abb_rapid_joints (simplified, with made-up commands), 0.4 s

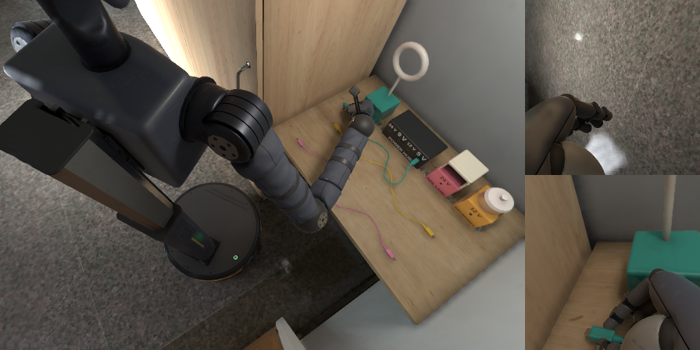R joints -6 35 11 98 48 -44 43, 541 -399 871, 41 56 -72, 80 -60 -1, 2, tips 16 34 124, 16 58 125, 7 45 63, -10 42 56, -22 42 51. L joints -26 25 -32 103 -14 -96 77, 119 276 640, -63 11 -77, -56 -76 35, 96, tips 15 12 123, 21 -106 124, 4 -106 125, -13 -107 122, -28 -104 102. Torso joints 750. Base. Camera -152 -387 1648, 36 18 -92, 44 -90 0
T_ROB_R: MoveAbsJ [-5.6,34.6,11.3,97.8,48.0,-43.9,42.5], v10, fine, tool0;
T_ROB_R: g_MoveTo 2.1;
T_ROB_R: Set_thumb [15.8,34.5,124.1];
T_ROB_R: Set_index [15.8,58.0,125.4];
T_ROB_R: Set_middle [6.8,45.2,63.1];
T_ROB_R: Set_ring [-10.3,42.2,55.9];
T_ROB_R: Set_little [-22.0,41.7,50.7];
T_ROB_L: MoveAbsJ [-26.2,24.9,-32.0,102.9,-14.0,-96.5,76.7], v10, fine, tool0;
T_ROB_L: g_MoveTo 96.0;
T_ROB_L: Set_thumb [15.1,12.0,123.1];
T_ROB_L: Set_index [21.1,-105.7,124.2];
T_ROB_L: Set_middle [4.0,-106.2,125.3];
T_ROB_L: Set_ring [-12.5,-106.9,121.5];
T_ROB_L: Set_little [-28.1,-104.4,102.2];
Set_torso [750.4];
Set_base [0.0,0.0,0.0];

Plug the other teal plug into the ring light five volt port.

T_ROB_R: MoveAbsJ [-5.8,18.7,17.5,109.5,14.2,-54.2,65.6], v200, fine, tool0;
T_ROB_R: g_MoveTo 0.4;
T_ROB_R: Set_thumb [16.9,45.7,120.6];
T_ROB_R: Set_index [17.7,46.5,121.2];
T_ROB_R: Set_middle [6.8,45.2,62.1];
T_ROB_R: Set_ring [-9.8,43.7,55.3];
T_ROB_R: Set_little [-21.6,41.7,50.6];
